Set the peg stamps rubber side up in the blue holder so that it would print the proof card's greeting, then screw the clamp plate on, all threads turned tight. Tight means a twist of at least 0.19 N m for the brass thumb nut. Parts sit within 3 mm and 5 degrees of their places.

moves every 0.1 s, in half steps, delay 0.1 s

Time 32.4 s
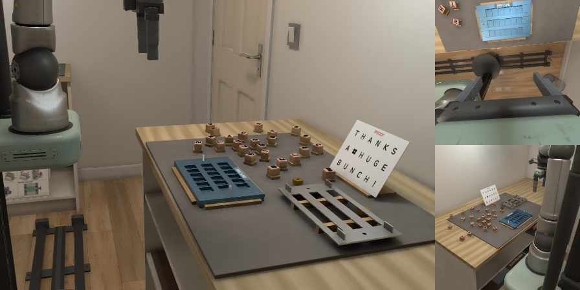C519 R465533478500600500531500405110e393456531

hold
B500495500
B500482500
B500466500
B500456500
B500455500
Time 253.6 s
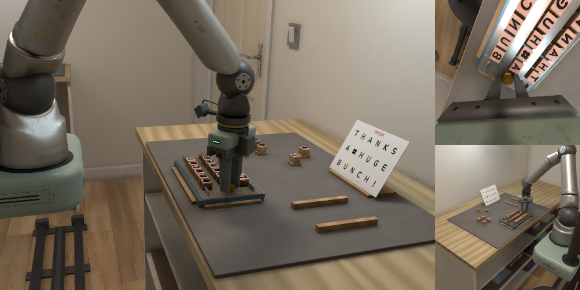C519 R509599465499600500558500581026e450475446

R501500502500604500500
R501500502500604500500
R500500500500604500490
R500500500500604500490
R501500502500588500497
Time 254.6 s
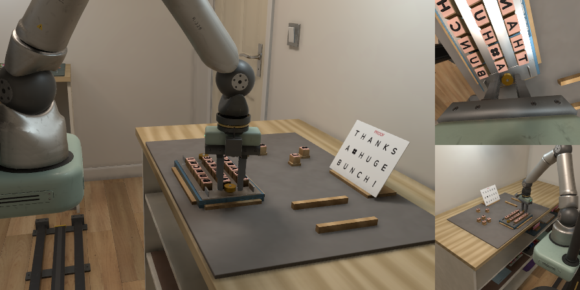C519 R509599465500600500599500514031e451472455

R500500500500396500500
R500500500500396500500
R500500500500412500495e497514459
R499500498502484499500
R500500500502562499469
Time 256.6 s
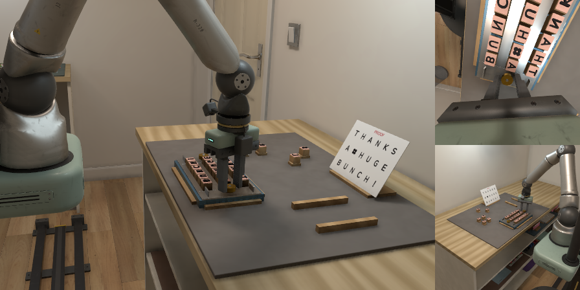C519 R509599465500600500577500564031e450474449

R500500500500482500500
hold
hold
R500500500500540500469
R500500500500578500500
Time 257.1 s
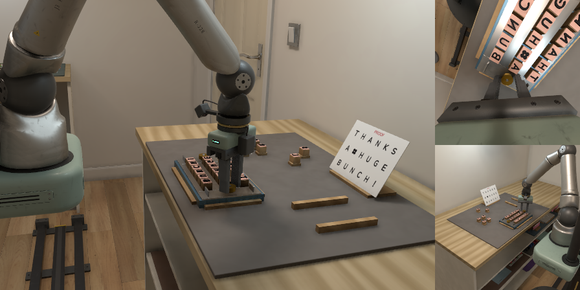C519 R509599465499600500563500578027e450474446

R502500499500592500500
R502500499500592500500
R502500499500592500500
R500500500500592500500
R500500500498592501500
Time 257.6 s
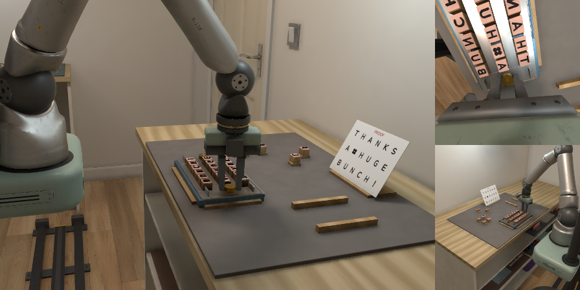C519 R509599465500600501599500512024e451472454

R500500500498578501509
R500500500500510500500
R500500500500436500510
R500500500500402500506
R500500500500396500500
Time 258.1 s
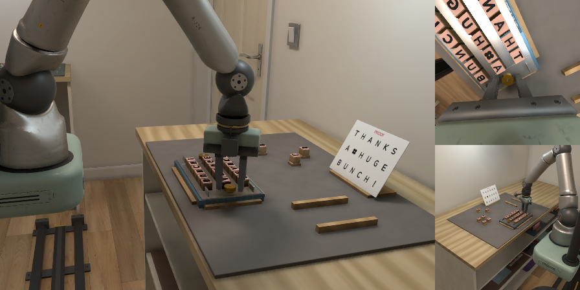C519 R509599465500600500600500494035e451471457

R500500500500396500500
R500500500500396500500
R500500500500396500500
R500500500500412500495e497514459
R500500500500484500500
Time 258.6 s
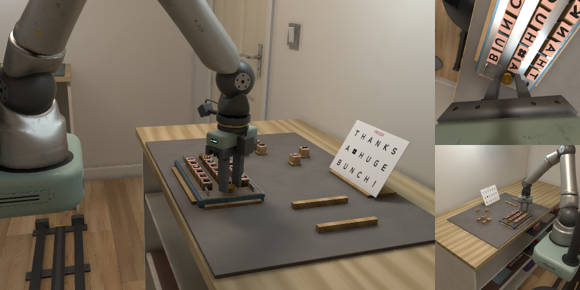C519 R509599465500600500561501580026e450474448

R502500499502562499474
R501500502502598499500
R501500502500604500500
R501500502500604500500
R501500502500604500493
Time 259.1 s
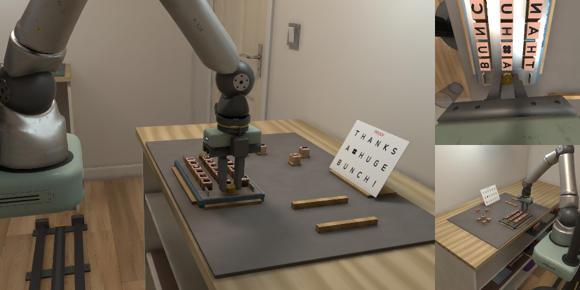C519 R509599465500600500596500529023e450473451

R501500502500604500500
R501500502500588500500
R501500502500516500510
R501500502500438500508
R499500498500402500500
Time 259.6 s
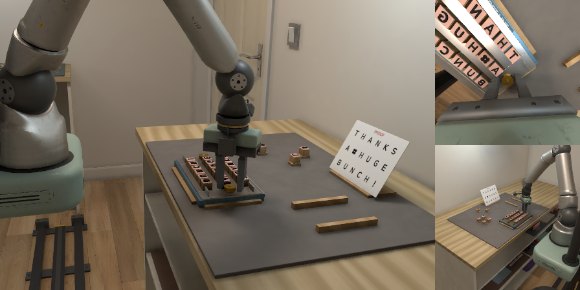C519 R509599465500600500597500476033e451471458

R499500498500396500500
R500500500500396500500
R500500500500398500500
R500500500500398500500
R500500500500412500495
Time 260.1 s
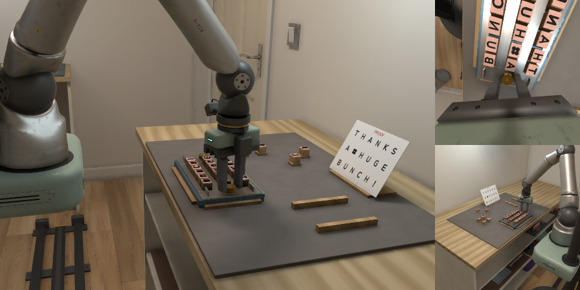C519 R509599465500600500574500567031e450473449

R500500500500484500500
R500500500500560500474
R500500500500596500500
R500500500500604500500
R501500502500604500500
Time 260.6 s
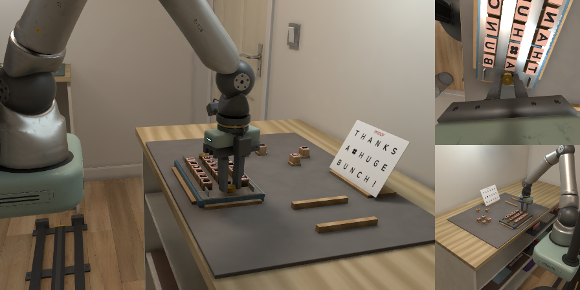C519 R509599465500600500588500547024e450473450

R501500502500604500490
R500500500500604500490
R500500500500590500490
R500500500500516500500
R500500500500438500510
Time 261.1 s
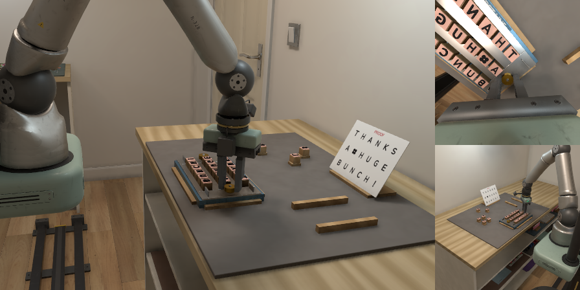C519 R509599465500600501593500464024e451471459

R500500500500402500507
R500500500500396500500
R500500500500396500500
R500500500500396500500
R500500500500396500500e496514457
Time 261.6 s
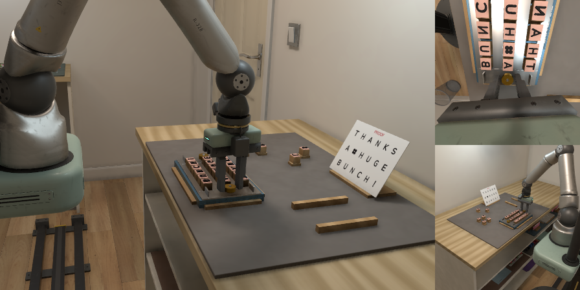C519 R509599465499600500586500552031e451473452

R500500500500412500494
R502500499500480500500
R500500500500552500475
R501500502500586500500
R501500502502592499500
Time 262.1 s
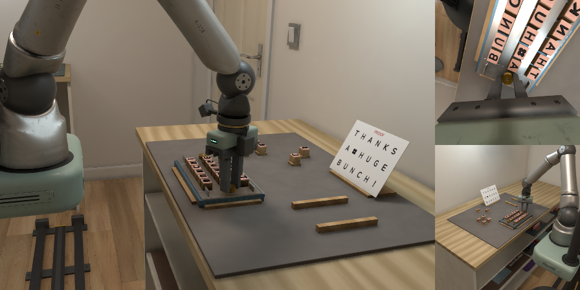C519 R509599465499600500568501573023e450474447

R501500502500594500500
R501500502500594500500
R501500502499592498500
R501500502499586498500
R501500502500554500500
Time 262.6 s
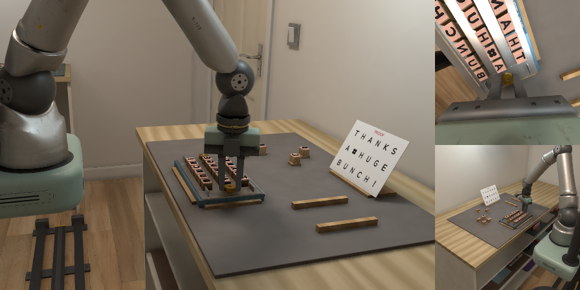C519 R509599465500600500599500486023e451472456

hold
hold
R501500502500462500510
R501500502500422500508
R501500502502408499500
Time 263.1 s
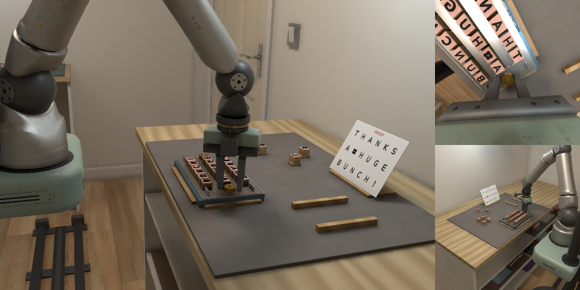C519 R509599465500600500599500490033e451471457

R500500500502408499500
R499500498500408500500
R500500500500408500500
R500500500500408500500
R500500500500422500495
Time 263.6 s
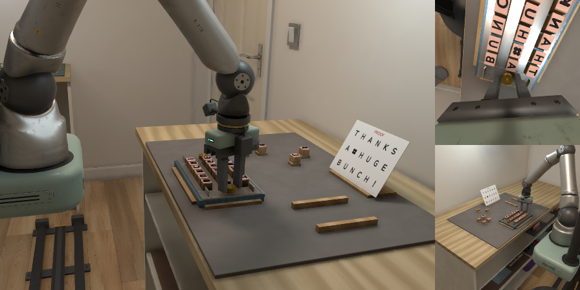C519 R509599465500600500577500564031e450474449

R500500500500490500500
R500500500500564500474
R501500502500598500500
R500500500500604500500
R500500500500604500500
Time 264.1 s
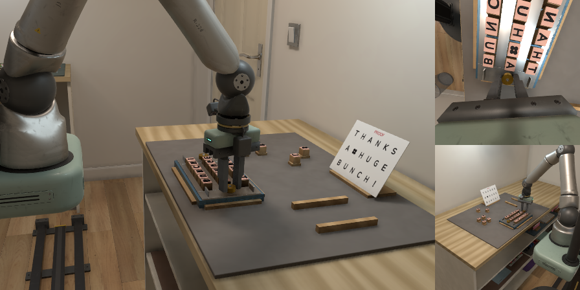C519 R509599465500600501588500547024e450473450

R500500500500604500490
R500500500500604500490
R500500500500588500497
R500500500500516500500
R500500500498438501506
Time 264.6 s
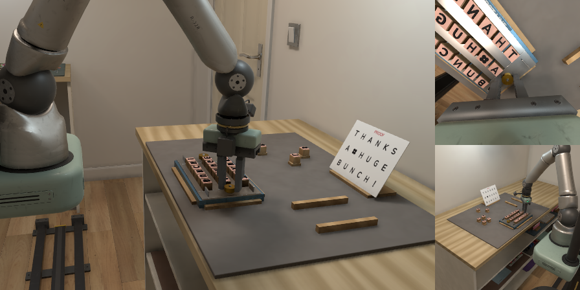C519 R509599465500600501593500464025e451471459

R500500500500402500500
R500500500500396500500e496510457
R500500500500398500500
R500500500500398500500
R502500499500396500500
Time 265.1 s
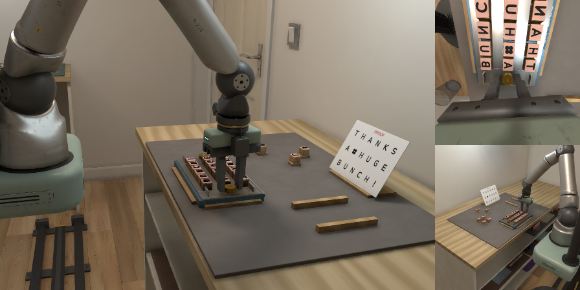C519 R509599465500600500586500551031e450473451

R500500500500410500495
R500500500500484500500
R498500501500562500474
R501500502500598500500
R501500502500604500500
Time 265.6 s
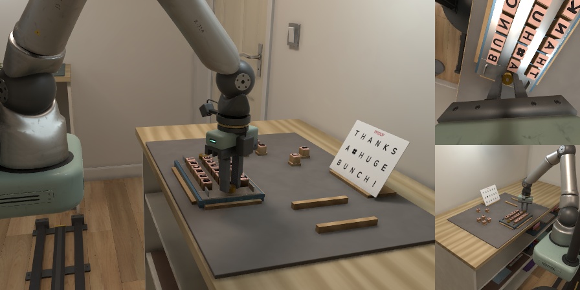C519 R509599465499600500577500564023e450474447

R501500502500604500500
R500500500500604500493
R500500500500604500500
R501500502500590500500
R501500502500516500510
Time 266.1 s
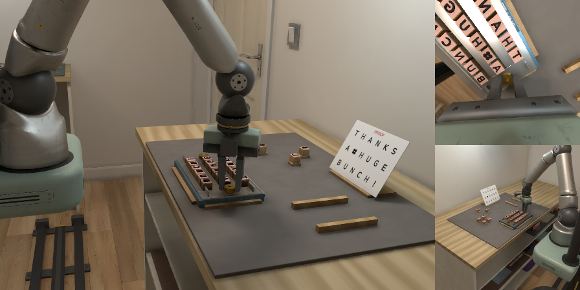C519 R509599465500600501598500480023e451471457

R501500502500438500508
R499500498500402500500
R499500498500396500500
R500500500500396500500
R500500500500398500500
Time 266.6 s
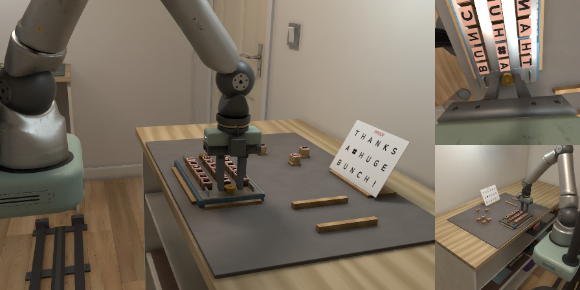C519 R509599465499600500594500534031e451472453

R500500500500398500500
R500500500500410500495
R502500499500484500500
R500500500500562500469
R501500502500596500500
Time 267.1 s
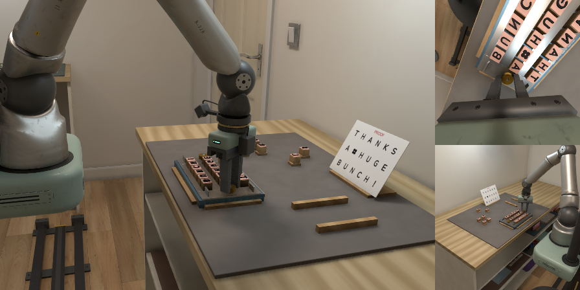C519 R509599465499600500564501577025e450475446

R501500502500604500500
R501500502499606498500
R501500502499606498490
R501500502500604500490
R501500502502590499490
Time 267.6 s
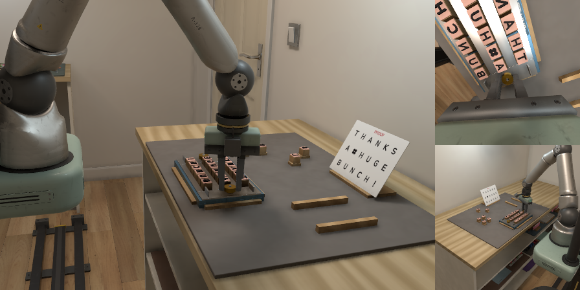C519 R509599465500600500599500490024e451472456

R501500502500522500500
R500500500500448500510
R500500500500414500506
R499500498500408500500e497508461
R500500500500408500500
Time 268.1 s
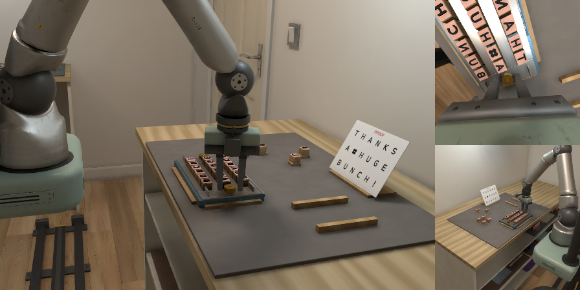C519 R509599465500600500600500508031e451472456

R499500498500408500500
R500500500500408500500
R500500500500416500500
R500500500500448500500
R500500500500482500500
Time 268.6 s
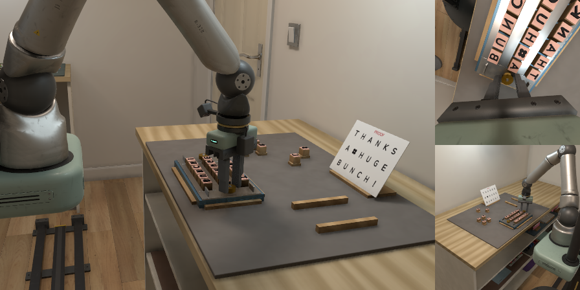C519 R509599465500600500563500578031e450474447

hold
hold
R500500500500534500469
R500500500500568500500
R501500502500580500500
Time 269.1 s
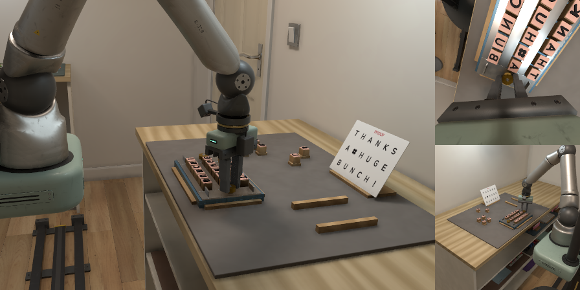C519 R509599465500600500573500569023e450474447

R500500500500582500500
R500500500500582500500
R500500500500582500500
R500500500500582500500
R500498500500576500500
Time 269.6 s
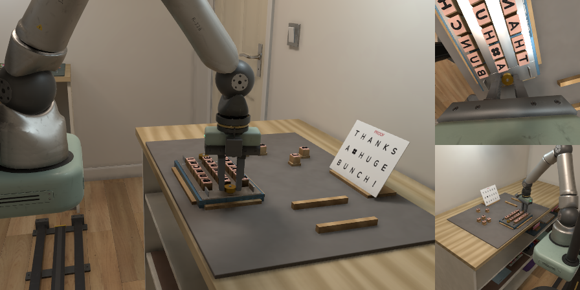C519 R509599465500600501600500499024e451472455

R500498500500546500500
hold
hold
hold
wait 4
R500498500500462500510
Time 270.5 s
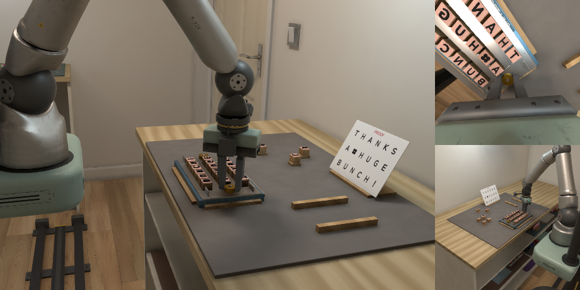C519 R509599465500600501596500471024e451471458

R500498500500424500507
R500500500500410500500
R500500500500408500500
R500500500500408500500
R500500500500408500500
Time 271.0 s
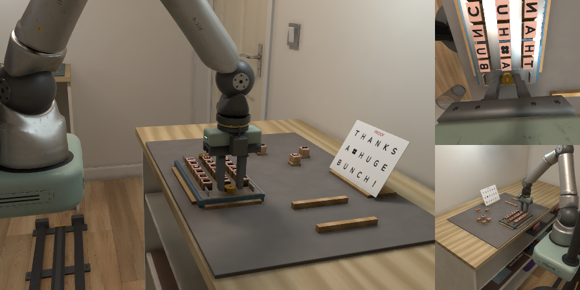C519 R509599465500600501594500533031e450472452

R500500500500408500500
R500500500500420500495
R500500500500486500500
R500500500500556500474
R501500502500586500500
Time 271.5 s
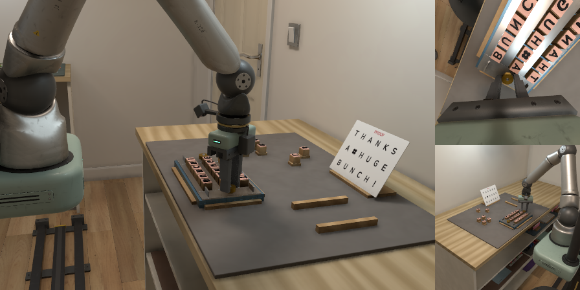C519 R509599465499600500557500582026e450474446

R500500500500592500500
R501500502500592500500
R500500500500594500500
R500500500500594500500
R500500500500586500500
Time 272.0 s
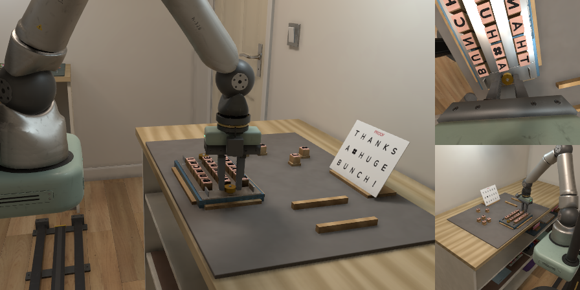C519 R509599465500600501600500503024e451472455

R500500500500552500500
R500500500500520500500
hold
hold
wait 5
R500500500500462500510
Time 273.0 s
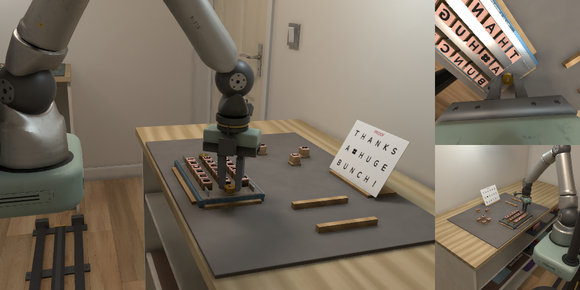C519 R509599465500600501596500471024e451471459

R500502500500422500507
R500502500500408500500e498510463
R500500500500408500500
R500500500500408500500
R500500500500410500500
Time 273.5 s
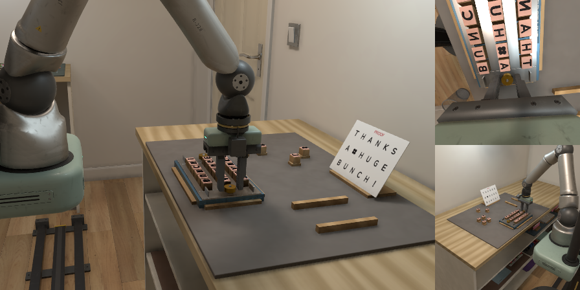C519 R509599465500600501594500534031e450473452

R500500500500410500500
R500500500500422500495
R500500500500486500500
R500500500500554500473
R500500500500586500500
